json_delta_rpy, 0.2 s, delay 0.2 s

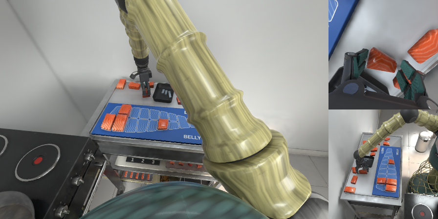R 855 -202 42, 0 -1 -100, 99 -15 0, 83. Base. Head -23 46. Camera 124 -31 617, 64 -27 -72, -39 -92 0

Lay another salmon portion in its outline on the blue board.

{"arm": {"position": {"x": 0.2, "y": -0.4, "z": -3.3}}}
